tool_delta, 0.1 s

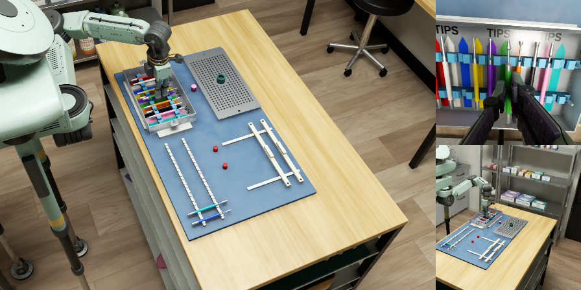R -127 1215 1164, -1 100 -1, 46 0 -89, 6. Base. Camera 1289, 5 79 61, 100 -6 0

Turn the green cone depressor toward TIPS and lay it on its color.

R500494523501500507494 B500500500
